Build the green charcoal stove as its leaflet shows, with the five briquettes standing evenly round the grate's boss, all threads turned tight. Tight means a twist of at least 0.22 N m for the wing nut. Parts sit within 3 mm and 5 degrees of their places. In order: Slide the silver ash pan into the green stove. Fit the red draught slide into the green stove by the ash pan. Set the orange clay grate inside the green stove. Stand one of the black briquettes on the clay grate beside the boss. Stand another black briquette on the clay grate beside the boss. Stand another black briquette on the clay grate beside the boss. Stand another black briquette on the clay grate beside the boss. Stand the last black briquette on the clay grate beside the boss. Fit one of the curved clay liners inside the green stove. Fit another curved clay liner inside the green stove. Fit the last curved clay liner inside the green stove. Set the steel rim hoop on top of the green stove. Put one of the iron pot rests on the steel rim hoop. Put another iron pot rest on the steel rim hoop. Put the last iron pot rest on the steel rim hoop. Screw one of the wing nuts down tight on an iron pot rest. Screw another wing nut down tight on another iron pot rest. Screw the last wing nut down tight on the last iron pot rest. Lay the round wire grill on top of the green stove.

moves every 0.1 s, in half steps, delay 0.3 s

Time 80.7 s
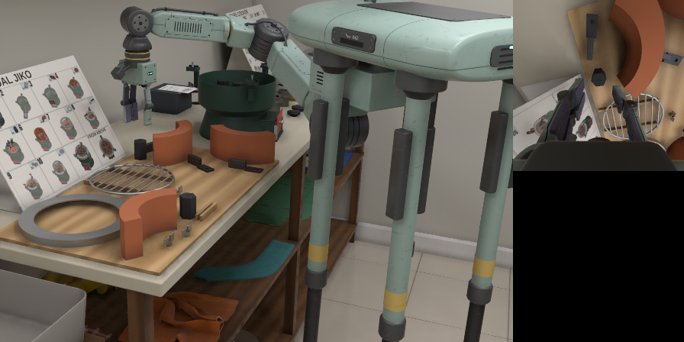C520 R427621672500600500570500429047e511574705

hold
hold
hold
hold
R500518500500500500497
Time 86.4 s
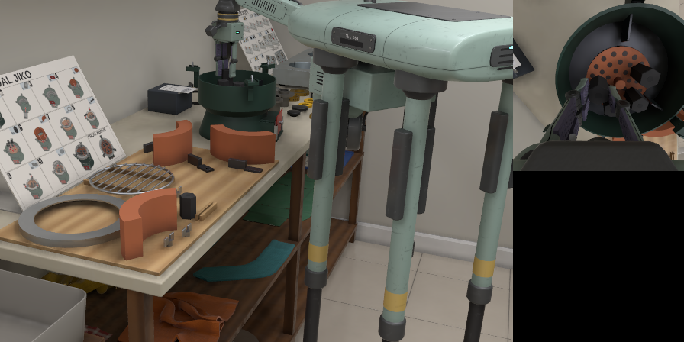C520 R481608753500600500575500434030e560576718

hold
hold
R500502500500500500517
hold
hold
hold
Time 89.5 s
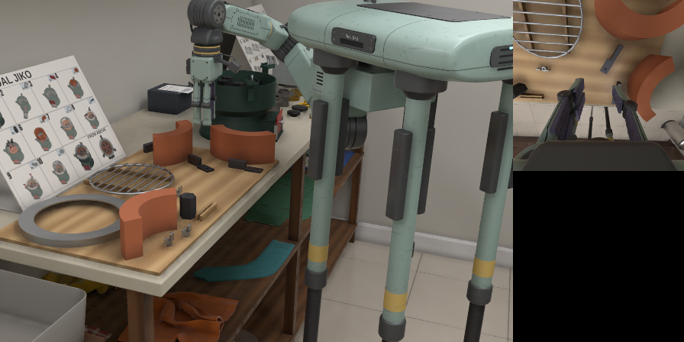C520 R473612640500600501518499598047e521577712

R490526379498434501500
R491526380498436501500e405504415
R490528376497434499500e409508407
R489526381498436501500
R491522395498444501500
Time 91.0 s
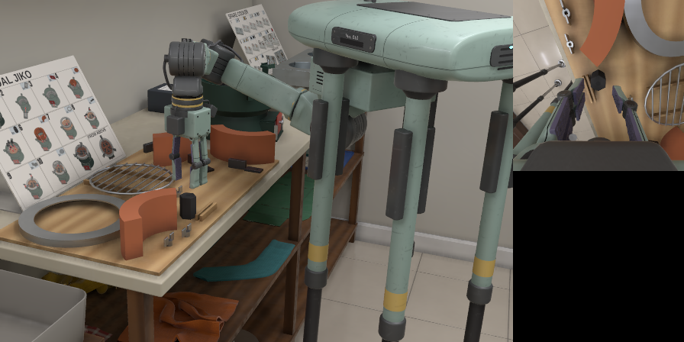C520 R468625580500600500419500558047e475582668

R500540500e499512506
R500538500
R500530500
R500516500
hold
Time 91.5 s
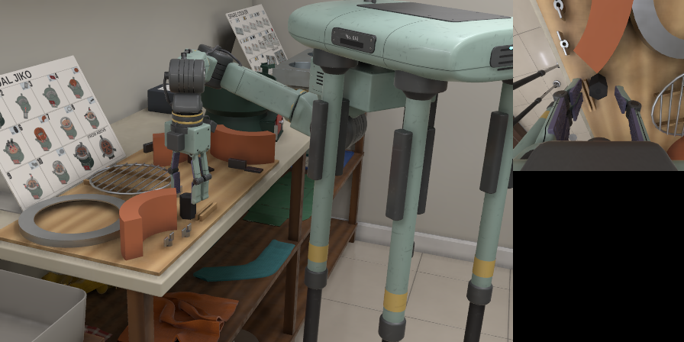C520 R468635580500600500419500558055e474586669

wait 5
R503500501
hold
R500500500
hold
R500500500500500500464
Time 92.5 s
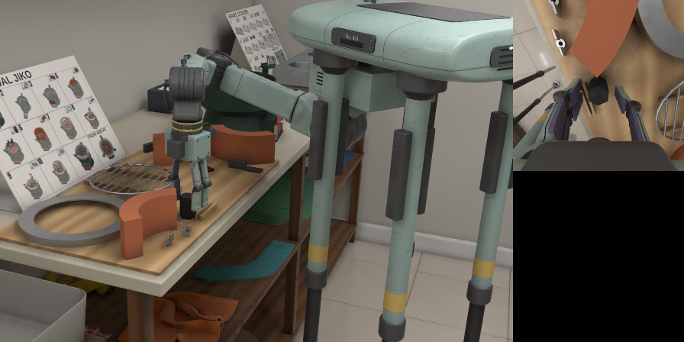C520 R468637580500600500419500558055e474587670

hold
hold
hold
hold
hold
hold
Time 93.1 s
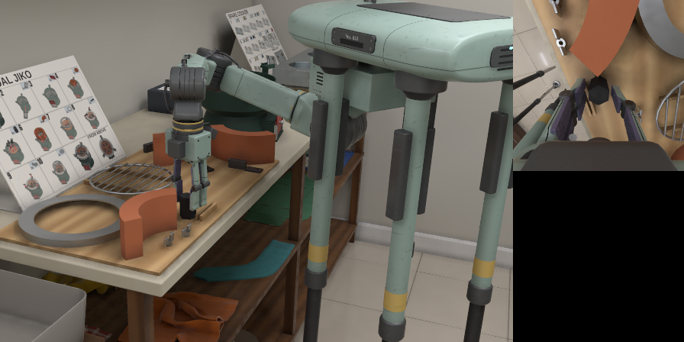C520 R468637580500600500419500558035e474587670

hold
hold
hold
R499486503
R501462504500504500500
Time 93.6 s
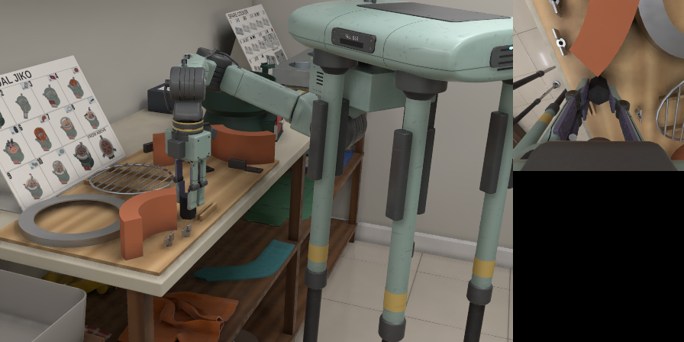C520 R468637580500600500419500558030e474587670

R504448524500518500500
R508450558500540500500e538466552
R512454589500562500500e560462580
R516456605499574498500e576466593
R518458611501580497500e589470594
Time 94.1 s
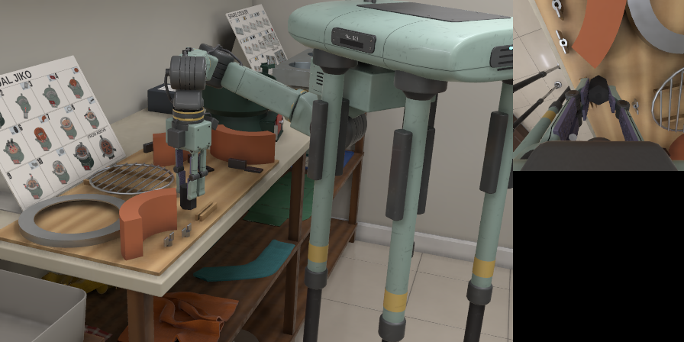C520 R469629584500600500425500566030e478582675

R519458616502582499500
R519458616502582499500
R517458617502582499500
R518460614501580497500
R519458616501582497500
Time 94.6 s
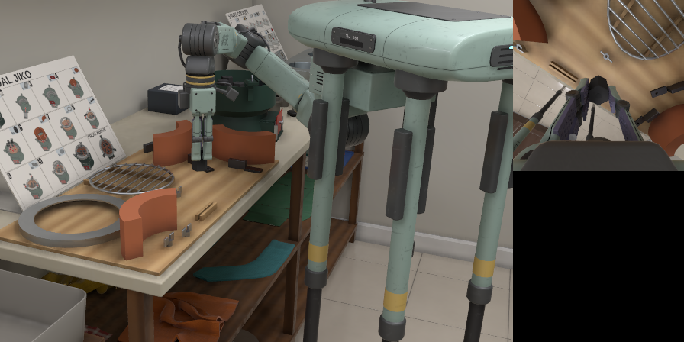C520 R473617613499600499487501599030e504574700

R520456617502584499500e624476536
R517456617502584499500e622474523
R517458617502582499500
R518460614502580499500
R519456616502582499500
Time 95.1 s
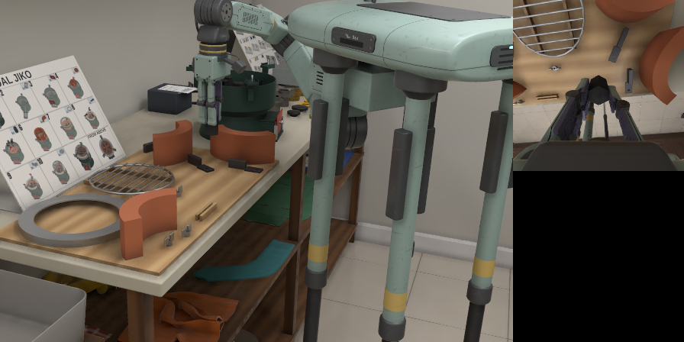C520 R478606645499600499561501580030e537570713

R517456617502582499500
R517458617502582499500
R517458617502582499500
R516460615502582499500
R516466615503582501500e533488487
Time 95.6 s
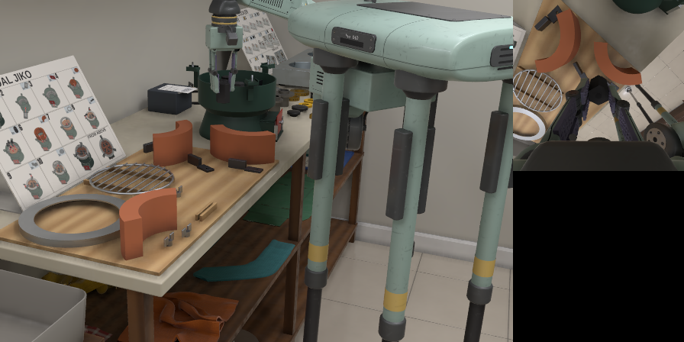C520 R483594676500600499599500515030e561565712

R517476617503580501500e523498494
R517490617502580499500
R518498618502582499500
R517500617502582499500
R517500617503582501500
